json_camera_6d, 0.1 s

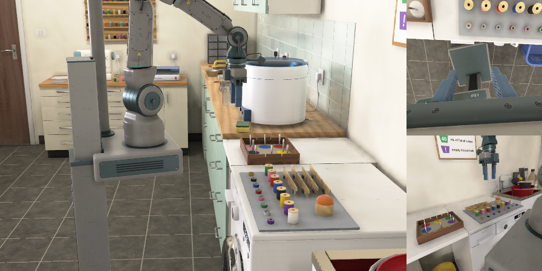R 115 -119 1667, 0 96 27, 18 26 -95, 55. Base. Camera 624, 0 -96 -27
{"arm": {"position": [0.115, -0.119, 1.667], "rotation": [0.984, -0.052, 0.171, 0.178, 0.261, -0.949], "gripper": 0.055}, "base": [0.000, 0.000, 0.000]}

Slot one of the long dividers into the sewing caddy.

{"arm": {"position": [0.143, -0.104, 1.663], "rotation": [1.000, -0.005, 0.004, 0.006, 0.266, -0.964], "gripper": 0.030}, "base": [0.000, 0.000, 0.000]}
